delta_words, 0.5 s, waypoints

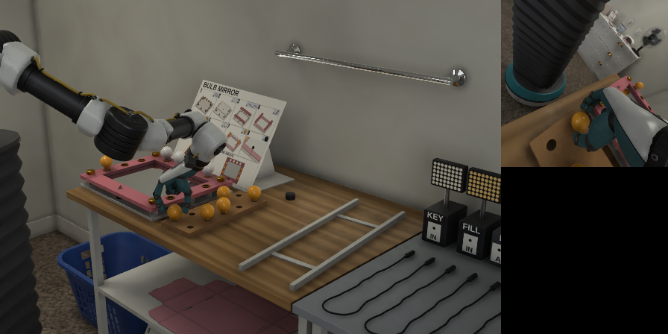R -211 723 1705, 0 100 0, -96 0 29, 49, tips 15 15 124, 24 78 125, 6 79 126, -10 40 66, -22 39 59. Base. Camera 779, 0 34 94, 100 1 0

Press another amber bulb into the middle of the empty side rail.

R right 0 tipaway 0 close 12t500506500i500493500m500492499r500500499l500500500 B500500500
